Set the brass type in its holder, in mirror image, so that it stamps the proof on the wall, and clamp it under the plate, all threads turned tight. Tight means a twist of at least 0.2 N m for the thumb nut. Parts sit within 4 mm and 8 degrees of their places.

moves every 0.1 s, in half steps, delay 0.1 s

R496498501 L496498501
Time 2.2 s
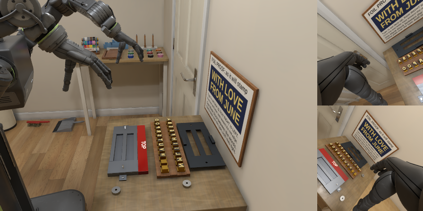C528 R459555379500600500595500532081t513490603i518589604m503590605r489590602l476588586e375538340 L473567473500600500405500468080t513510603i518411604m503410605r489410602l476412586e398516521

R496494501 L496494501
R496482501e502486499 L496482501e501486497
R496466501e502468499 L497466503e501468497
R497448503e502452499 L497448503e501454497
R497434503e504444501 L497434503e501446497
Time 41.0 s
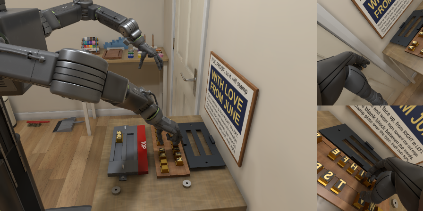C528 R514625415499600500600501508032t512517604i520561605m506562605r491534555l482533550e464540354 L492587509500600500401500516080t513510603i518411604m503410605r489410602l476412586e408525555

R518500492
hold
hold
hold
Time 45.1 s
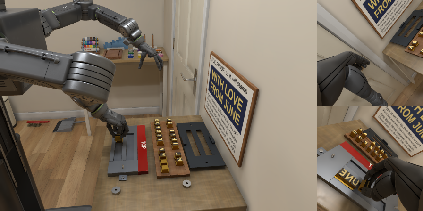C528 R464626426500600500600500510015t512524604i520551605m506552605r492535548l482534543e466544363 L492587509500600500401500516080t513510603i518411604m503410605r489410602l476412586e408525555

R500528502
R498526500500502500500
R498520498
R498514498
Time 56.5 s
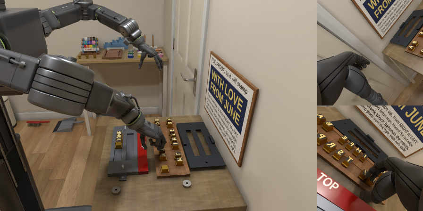C528 R500626407499600500600501509032t512517604i520562605m505562605r492533556l482533550e459540344 L492587509500600500401500516080t513510603i518411604m503410605r489410602l476412586e408525555

R606500450e504512508
R576502462
R544500478
hold
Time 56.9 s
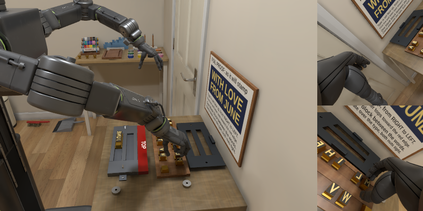C528 R518626399499600500600501509032t512517604i520562605m505562605r492533556l482533550e459541344 L492587509500600500401500516080t513510603i518411604m503410605r489410602l476412586e408525555

hold
hold
hold
R498518502500498500500t500502500i500497500m500497500
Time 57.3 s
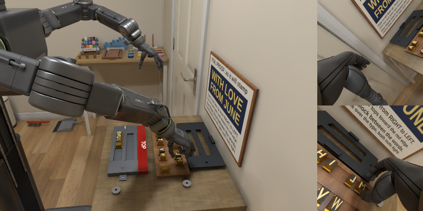C528 R521626398500600500600500509032t512517604i520562605m505562605r492533556l482533550e459541344 L492587509500600500401500516080t513510603i518411604m503410605r489410602l476412586e408525555

R498532504500496500500t500504500i500495500m500495500
R498536504t500504500i500495500m500495500
R498526502t500504500i500495500m500495500
Rt500504500i500495500m500495500
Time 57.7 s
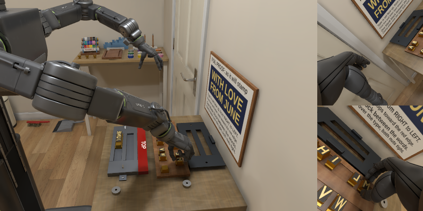C528 R521630399500600500599500510024t513520604i520557605m505557605r492533556l482533550e460544345 L492587509500600500401500516080t513510603i518411604m503410605r489410602l476412586e408525555

Rt500504500i500495500m500495500
R498500498t500504500i500495500m500495500
Rt500499500m500499500
R498500498t501507498i499497499m500497498r500500499
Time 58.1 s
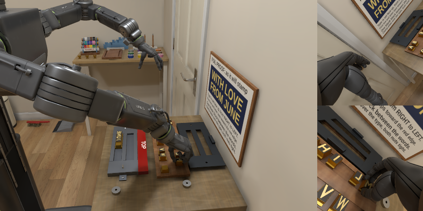C528 R521631399500600500599500510018t513522605i520553606m505553606r492533556l482533550e460545346 L492587509500600500401500516080t513510603i518411604m503410605r489410602l476412586e408525555

Rt501516495i499494497m499494496r500500498l500500498
Rt502522492i498491496m499491495r500500497
R498498498t502521493m499491496
R498492498i499490497r500500498l501500498
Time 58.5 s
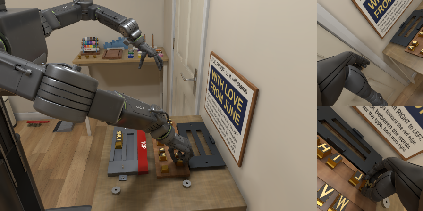C528 R521631399500600500599500510015t513524604i519552605m505552604r492533553l482533548e460545346 L492587509500600500401500516080t513510603i518411604m503410605r489410602l476412586e408525555

R498482498r500500498
R498470500r500500498l501500498
R494458500
R474458508t500515495i498494498m500490496r500500498l500500498
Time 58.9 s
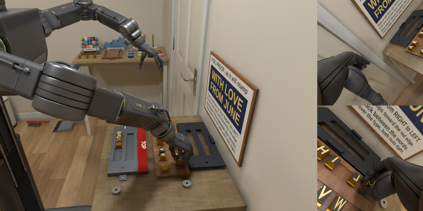C528 R521629399500600500599500510011t514527604i520549604m504552605r492533551l483533546e459544345 L492587509500600500401500516080t513510603i518411604m503410605r489410602l476412586e408525555

R448460516t499512496i499496499r500500498e492478482
R416474526t499514496m501489496r500500498l500500498e490484480
R390484536t500516494i499494498m501488495r500501498e490496482
R372494542t500518494l500501499e494504490
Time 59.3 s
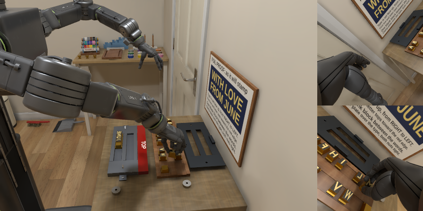C528 R515623401500600500599500510011t514527604i520549605m504553605r492533549l482533544e458540342 L492587509500600500401500516080t513510603i518411604m503410605r489410602l476412586e408525555

R366496544t500519493i498493497m499486494
R362498544r500501499
R362498546
R360500546500502500500e512528528
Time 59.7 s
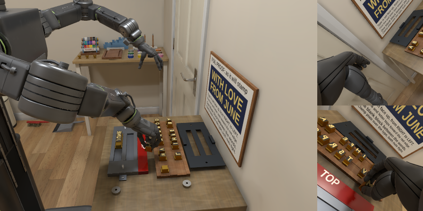C528 R492623409500600500599500510011t514527604i520548604m505552605r492534548l482534543e457542340 L492587509500600500401500516080t513510603i518411604m503410605r489410602l476412586e408525555

R364502544e516532538
R380510538e516536542
R402518532t499519493i499494498r499501499l500501499e520526548
R436518520e516516540
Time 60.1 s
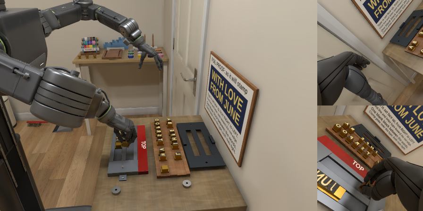C528 R471623415501600500600499509011t514527604i520548604m505552605r492535547l482534543e459547344 L492587509500600500401500516080t513510603i518411604m503410605r489410602l476412586e408525555

Re512502526
R486504502t499516495i499497499m500488495r500501500
R494500500500500502500t498513496i499498500m500489495
hold
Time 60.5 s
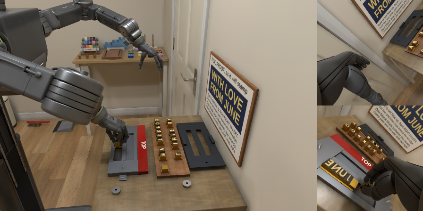C528 R466626417500600500600500509011t513526604i520547604m505552606r491536547l482535543e461549350 L492587509500600500401500516080t513510603i518411604m503410605r489410602l476412586e408525555

hold
hold
hold
hold
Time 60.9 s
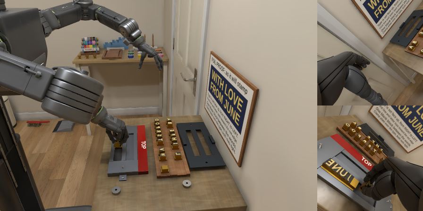C528 R466626418500600500600500509011t512526604i520547605m505552606r492536547l482535543e461548350 L492587509500600500401500516080t513510603i518411604m503410605r489410602l476412586e408525555

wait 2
R520496500
R544494502
R578494506
R598496508e506474504
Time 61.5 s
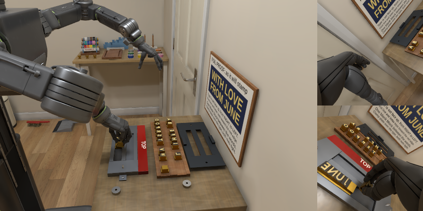C528 R468625418500600500600500509011t512526604i520547605m505552606r492536547l482535543e461548349 L492587509500600500401500516080t513510603i518411604m503410605r489410602l476412586e408525555

R600498508t500516495i499497499m500487495
R584502506t500518494m500486494
R554512504t501520493i499495498m499485493
R528522500
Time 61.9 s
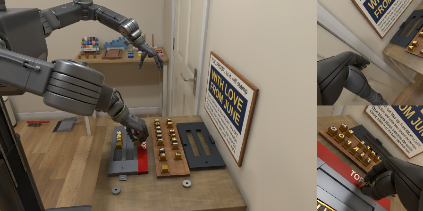C528 R485626419499600500600501509011t512526604i520548605m506553606r492536547l482535543e462545350 L492587509500600500401500516080t513510603i518411604m503410605r489410602l476412586e408525555

R508524500t500519493
R502522498i499496498m501484492
R498516498
hold
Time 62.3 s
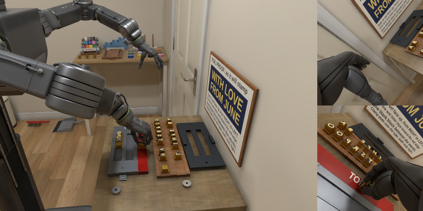C528 R487629420500600500600500509010t512527604i519546604m505553606r492536547l482535543e462547351 L492587509500600500401500516080t513510603i518411604m503410605r489410602l476412586e408525555

R498504498i499497499m499486493
hold
hold
Rt501514495i500499499m498488494
